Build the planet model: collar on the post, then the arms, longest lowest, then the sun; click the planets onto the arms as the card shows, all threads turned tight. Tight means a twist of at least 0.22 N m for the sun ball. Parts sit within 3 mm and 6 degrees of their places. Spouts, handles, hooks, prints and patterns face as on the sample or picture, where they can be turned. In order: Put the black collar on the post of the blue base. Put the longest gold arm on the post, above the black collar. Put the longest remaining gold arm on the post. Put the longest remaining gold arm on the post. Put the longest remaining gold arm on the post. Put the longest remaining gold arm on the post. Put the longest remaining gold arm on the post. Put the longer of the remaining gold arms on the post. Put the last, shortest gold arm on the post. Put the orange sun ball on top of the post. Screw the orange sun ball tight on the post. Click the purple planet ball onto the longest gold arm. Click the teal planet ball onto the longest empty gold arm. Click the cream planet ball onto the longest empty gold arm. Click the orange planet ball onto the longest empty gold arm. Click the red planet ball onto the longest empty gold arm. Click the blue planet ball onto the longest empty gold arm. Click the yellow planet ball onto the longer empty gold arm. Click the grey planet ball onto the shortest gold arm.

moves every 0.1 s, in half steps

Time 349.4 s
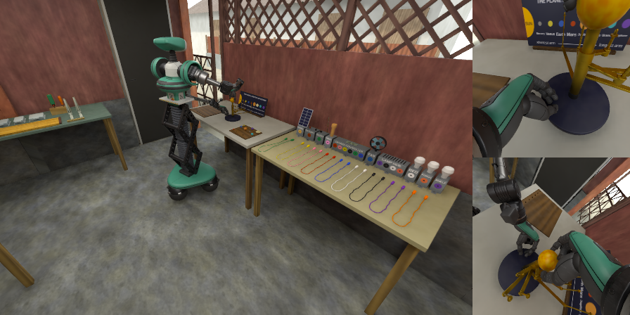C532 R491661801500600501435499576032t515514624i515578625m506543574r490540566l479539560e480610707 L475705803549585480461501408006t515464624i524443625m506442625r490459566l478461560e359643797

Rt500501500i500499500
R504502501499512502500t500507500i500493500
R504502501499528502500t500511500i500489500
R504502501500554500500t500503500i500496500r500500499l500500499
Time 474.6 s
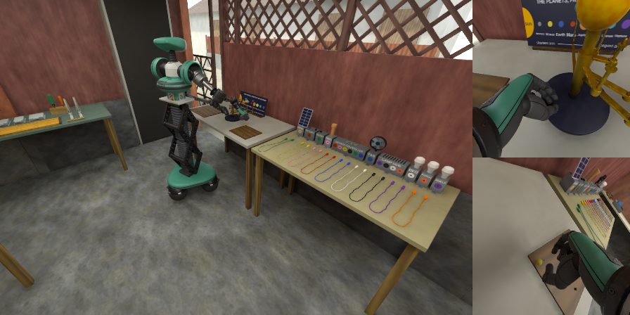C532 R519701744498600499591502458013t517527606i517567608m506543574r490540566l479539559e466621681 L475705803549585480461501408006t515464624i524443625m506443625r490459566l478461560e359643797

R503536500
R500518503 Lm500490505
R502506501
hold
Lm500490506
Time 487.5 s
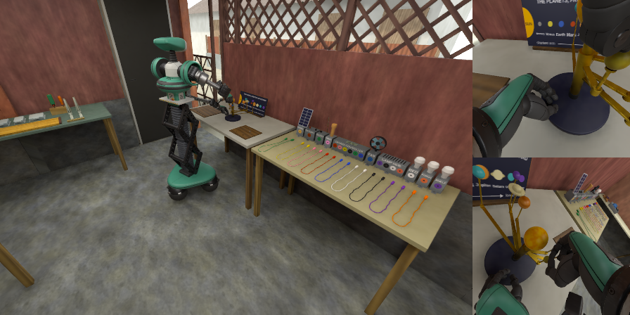C532 R482670789499600500591501459000t517540606i519551608m507544573r490540565l478539559e475620716 L475705803549585480461501408006t515464624i524443625m506443625r490459566l478461560e359644797

Rt501502499i501497499m500500497r500500497
R504506501m500500497r500501498l501501498
R503508503i500498499r500501498
R503512503t500502499 Lm499489505
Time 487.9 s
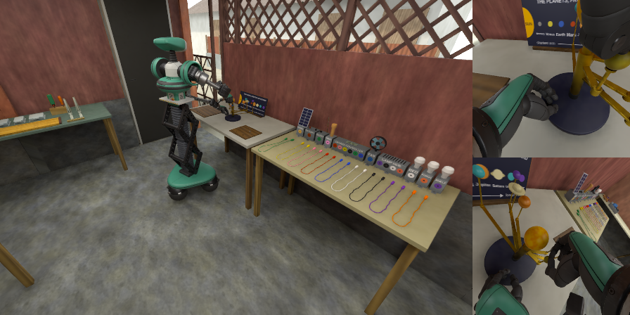C532 R482670789499600500591501459000t518539606i520551608m507544569r490541562l479540556e475620716 L475705803549585480461501408006t515464624i524443625m506443625r490459566l478461560e359644797

R502512501l500500499
R503514500t500502499r500500499
R503516500t501505498i501496498
R502518501t501507497i501494497m500500498r500501498l500501499
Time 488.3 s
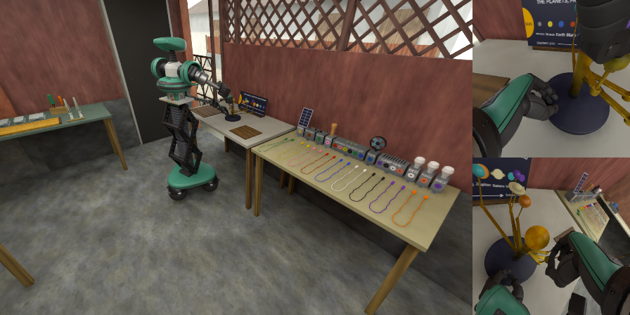C532 R482671789499600500591501458000t517539605i520550606m507544569r490541561l479540555e475620716 L475705803549585480461501408006t515464624i524443625m506442626r490459566l478461560e359644797

R502522501m500500497r500501497l500501498
R502526501 Lm500490505
R502528501m500500497r499501497l500501498
R502528501497500503500
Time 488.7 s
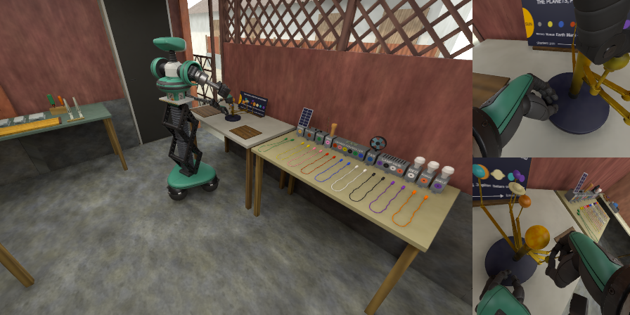C532 R482671789500600501591501458000t517539604i520551605m507544566r490542558l478541553e475621716 L475705803549585480461501408007t515464624i524443625m506441626r490459566l478461560e359644797

Lm500491504
R503528500m500501498r500501499l500500499
Lm499492504
R502524501i501494499
R502502501t501505499i500497500m500500502r500499502l501499501
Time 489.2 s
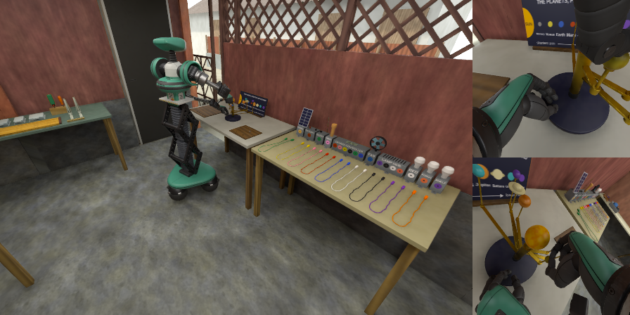C532 R482671789499600501591501458000t517540604i520551605m507545563r490543556l478542551e475621716 L475705803549585480461501408007t515464624i524443625m506441626r490459566l478461560e359644797

R503478500t500499501i499503502m500499506r500496504l500499503e512480502 Lm499493504
R510466490t500490502i498513502m500497509r500498508l501497506e518472491
R521466474500498500500t500489502i498514501m499499505r500499507l501498507e517470470
R533490447t500491502r500500505l501499505e514472442
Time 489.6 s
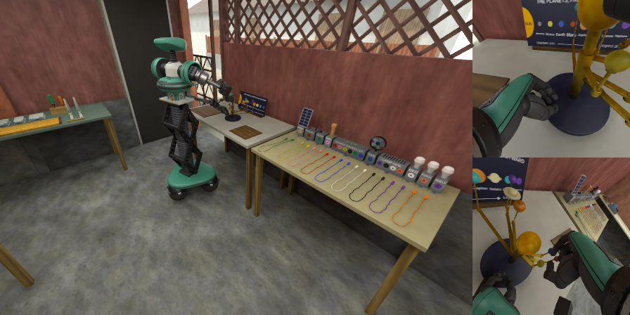C532 R484665785499600500591501459007t517531607i518563607m506543570r490540564l479539558e477616713 L476705803549585480461501408006t515464624i524443625m506443625r490459566l478461560e359644797

R548506425500496500500t500496500m500501504l500500502 Lm500490505
R555518413499494502500i500501500m500500502r500500501l500500501
R558518410499494502500m500500502r500500501
R558518410500494500500m500500501
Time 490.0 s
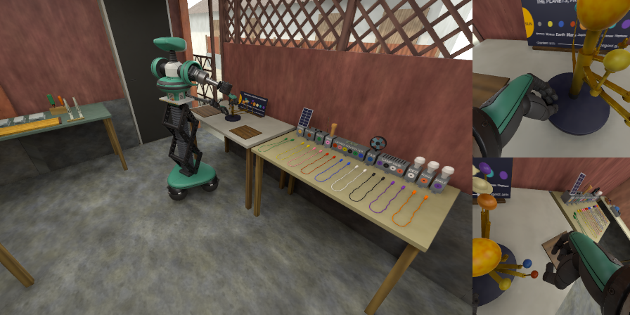C532 R495669767498600500593501462010t517529606i518565608m506543573r490540566l479539559e479608695 L475705803549585480461501408006t515464624i524443625m506443625r490459566l478461560e359644797

R558518410500494500500
R558518410500494500500
R556518412499494502500
R556518412499494502500 Lm500490505
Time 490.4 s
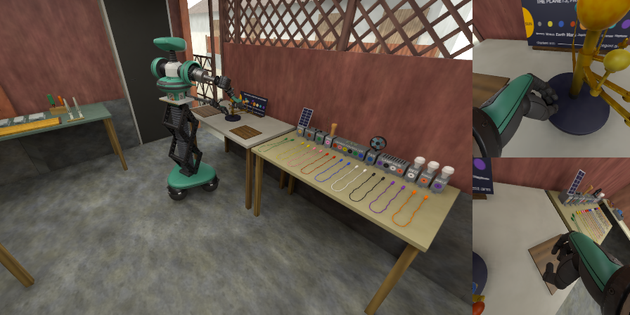C532 R506672748498600500594502466010t517529606i518565608m506543574r490540566l479539560e477595679 L475705803549585480461501408006t515464624i524443625m506443625r490459566l478461560e359644797

R558520410
R558520410500496500500
R558518410500494500500
R558518410500494500500
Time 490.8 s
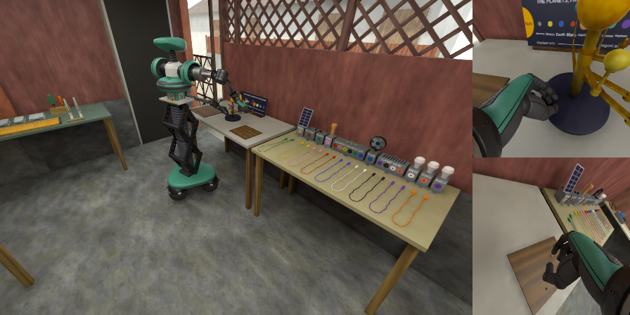C532 R517676732498600500595502469010t517529606i518565608m506543574r490540566l479539560e473581671 L475705803549585480461501408006t515464624i524443625m506443625r490459566l478461560e359644797

R558522413500494500500
R554534415499494502500
R552546421
R542568436500496500500
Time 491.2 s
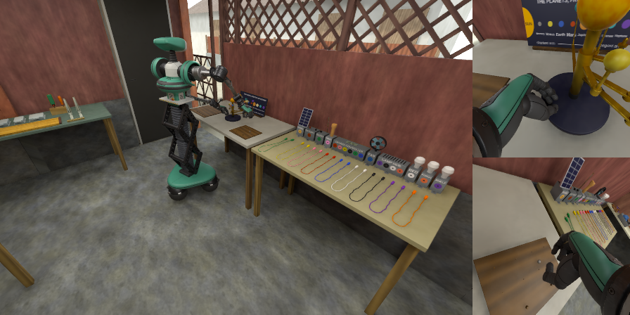C532 R529683712498600500596502473010t517529606i518565608m506543574r490540566l479539560e471576668 L475705803549585480461501408006t515464624i524443625m506443625r490459566l478461560e359644797

R532584451
R517590470 Lm499490505
R509584486
R504568498
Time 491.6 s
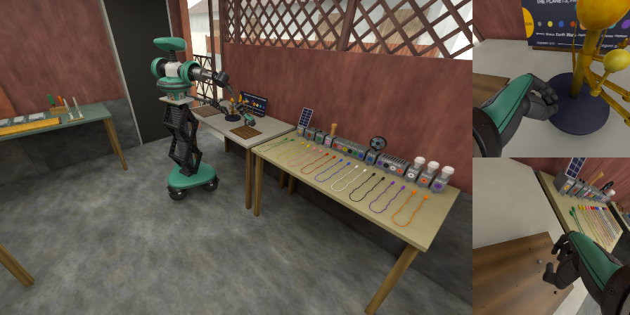C532 R532701706498600500597502474010t517529606i518565608m506543574r490540566l479539560e473586671 L475705803549585480461501408006t515464624i524443625m506443625r490459566l478461560e359644797

R502548501
R500526503
hold
hold
Lm500490505
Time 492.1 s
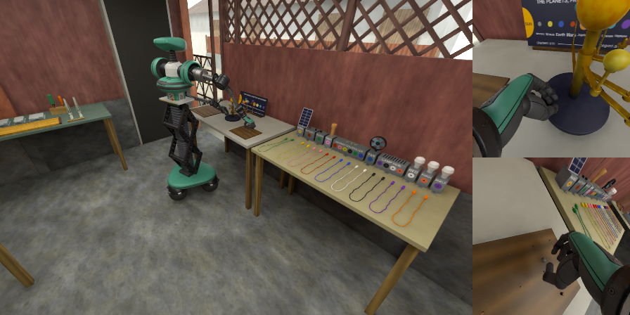C532 R532705707499600500597501474010t517529606i518565608m506543574r490540566l479539560e474591673 L475705803549585480461501408006t515464624i524443625m506443625r490459566l478461560e359644797

hold
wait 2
R504522501
R506542499501500498500
R503548500
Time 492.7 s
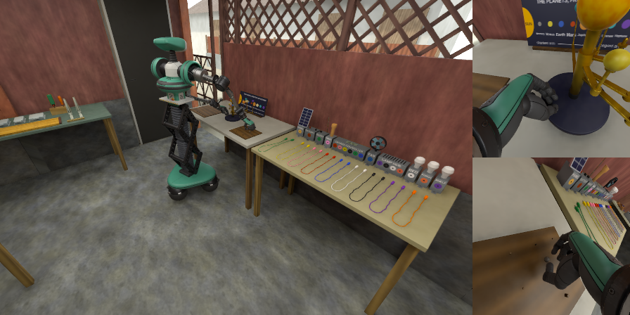C532 R533710706499600501597501474010t517529606i518565608m506543574r490540566l479539560e474594674 L475705803549585480461501408006t515464624i524443625m506443625r490459566l478461560e359644797

R503538500
R502522501
hold
R502502501
Rt500503500i500498500 Lm500489506
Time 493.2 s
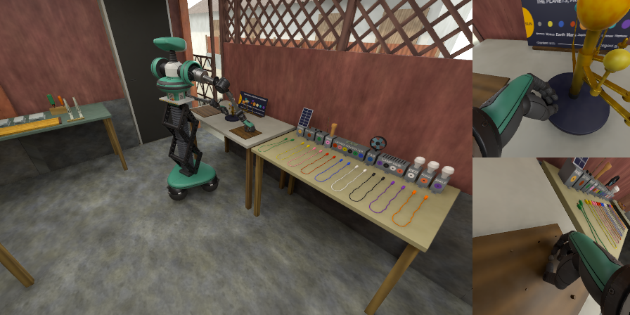C532 R532714706499600501597501474010t517529606i518565607m506543574r490540566l479539560e474598675 L475705803549585480461501408006t515464624i524443625m506443625r490459566l478461560e359644797

Rt500505500i500495500
hold
Ri500495500
Ri500495500
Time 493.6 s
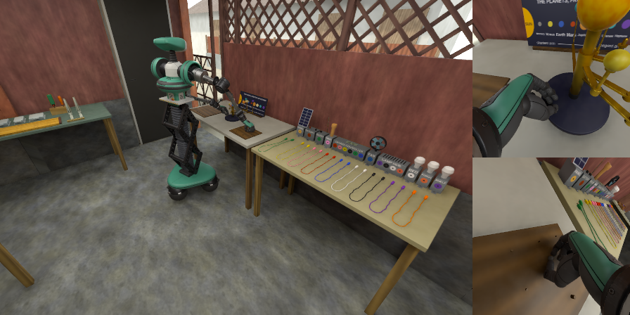C532 R532714706500600501597501474003t517534606i518560608m506543574r490540566l479539560e474598675 L475705803549585480461501408006t515464624i524443625m506443626r490459566l478461560e359644797

Rt500501500 Lm500489505
Rt500498500i500499500
Rt500501499i500499499m500500499r500500498l500500499
Rt501502498i501498498m500500497r500500497l501500497
Rt501504498i501496498
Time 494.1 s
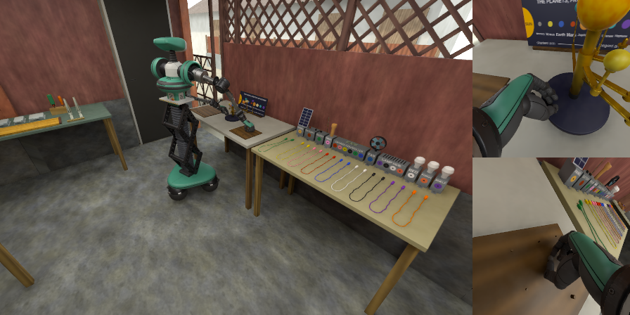C532 R532714706499600501597501474002t517533606i518558607m506543573r490540564l479539558e474598675 L475705803549585480461501408006t515464624i524443625m506443625r490459566l478461560e359644797

Rm500500497r500500497l501501497
Ri500497500m500500497r500500497l501500497
Rt500501500i500499500m500500497l500501498 Lm499489505
R503498503r500501498
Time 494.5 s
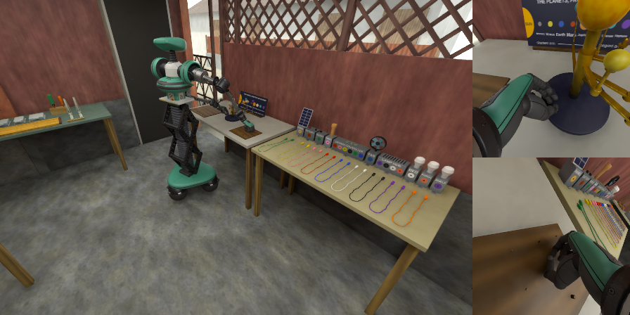C532 R532714706499600501597501474001t518534606i519557607m507543569r490540561l479539555e474598675 L475705803549585480461501408006t515464624i524443625m506443625r490459566l478461560e359644797

R502478504m500501499
R500454510500498500500
R491438534500490500500
R478438559500482500500 Lm500489505
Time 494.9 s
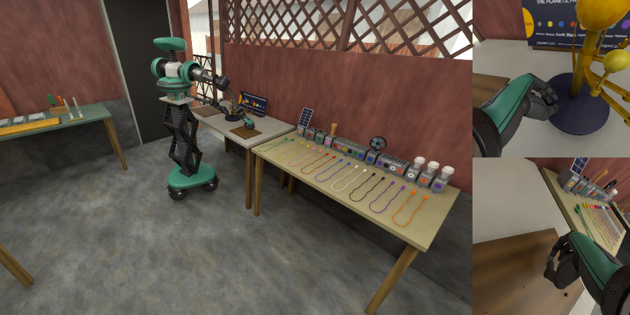C532 R531706709500600501597500476002t518534606i519558608m507544568r490541560l479540554e474592673 L475705803549585480461501408006t515464624i524443625m506443625r490459566l478461560e359644797

R470444581500476500500
R465452590500472500500t500502499i500497499
R464456595500470503500t500503499
R466456593500470503500i501496499m500500499r500501499l500501499 Lm500489505
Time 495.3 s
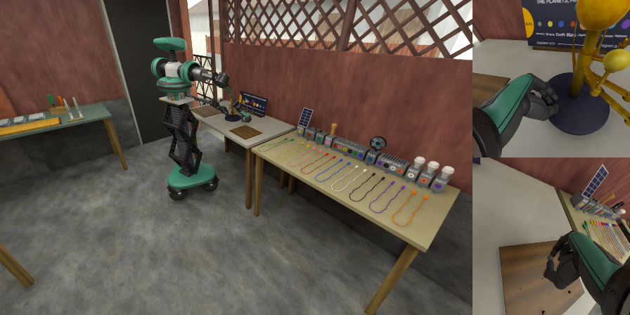C532 R524695726500600500600500495002t518534606i518558608m507544568r490541560l479540554e474588672 L475705803549585480461501408006t515464624i524443625m506443625r490459566l478461560e359644797

R466454593500472500500t500504498i501496498m500500498r500501498
R463456593500472500500t500503499i501497499
R463456593502472501500t500502499i500498499m499500500r499500500
R464456592502472501500m500500501r500500501l500499501
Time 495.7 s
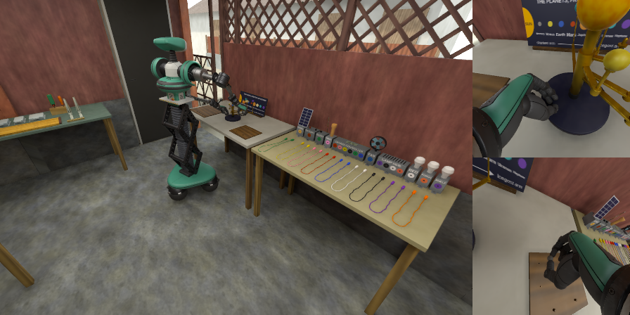C532 R517687743500600500599500513002t518534606i519557608m507544566r490542559l478541553e474588673 L475705803549585480461501408006t515464624i524443625m506442625r490459566l478461560e359644797

R466454593500472500500m500500502
R464456595500470500500r500500501
R466456593502470501500
R466454593502472501500e513522531
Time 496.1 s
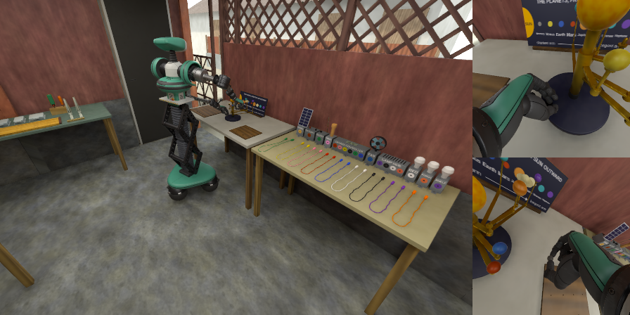C532 R508676764500600501593500536002t518534606i518558608m506544568r490542560l478540554e476593677 L475705803549585480461501408006t515464624i524443625m506443625r490459566l478461560e359644797

R464456592500472500500
R464458592500472500500
R465474585500476500500
R468492574502482501500
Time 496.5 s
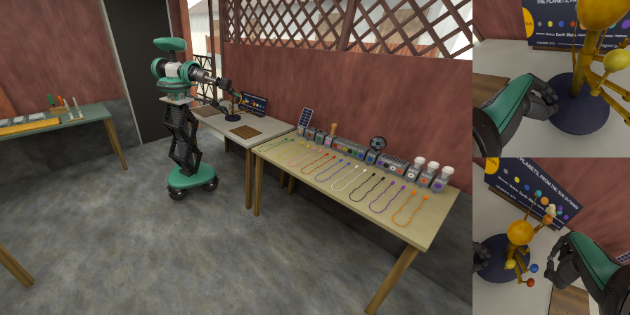C532 R499667782500600500585500553002t518534606i518558608m506544568r490542560l478540554e479599685 L475705803549585480461501408006t515464624i524443625m506442625r490459566l478461560e359644797

R476510555502490501500
R485522534
R492518516
R498510506
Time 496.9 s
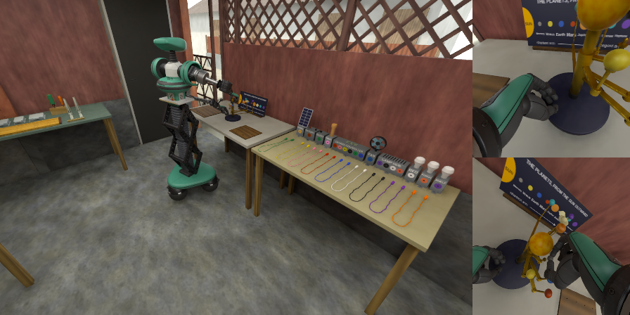C532 R495670791499600501582500557002t518534606i518558608m506544568r490542560l478540554e479605692 L475705803549585480461501408006t515464624i524443625m506443625r490459566l478461560e359644797

hold
hold
Lm499489505
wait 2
R503502503
R501504506497498500500
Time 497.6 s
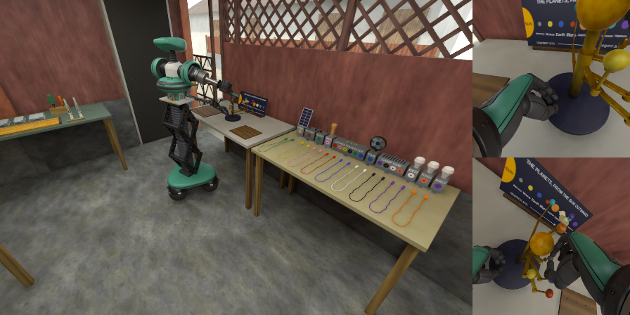C532 R495670791499600501582500557002t518534606i518558608m506544568r490542560l478540554e479605692 L475705803549585480461501408006t515464624i524443625m506442625r490459566l478461560e359644797

R501508506 Lm500489505
R500510503
R502512501
R502512501
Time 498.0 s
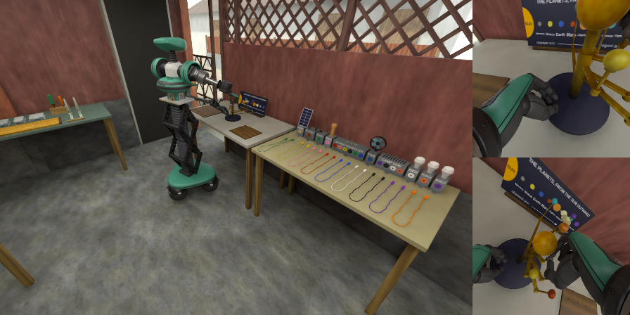C532 R495672791499600500582501558002t518534606i518558608m506544568r490542560l478540554e479606693 L475705803549585480461501408006t515464624i524443625m506442625r490459566l478461560e359644797

R503510503
hold
hold
hold
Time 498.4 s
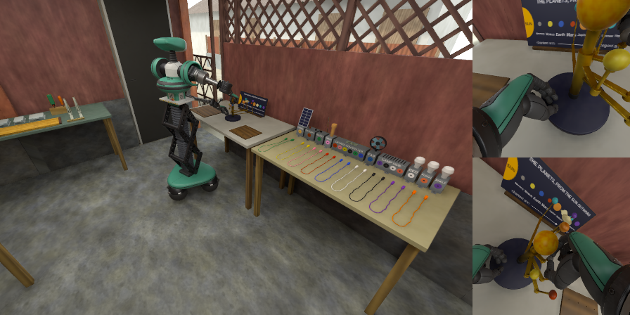C532 R495673791499600500582501557002t518534606i518558608m506544568r490542560l478540554e479606693 L475705803549585480461501408006t515464624i524443625m506442625r490459566l478461560e359644797

Rt500501500i500498499
Rt500499500i500499500
R502498501i500501500
R502496501t500498500i500502500
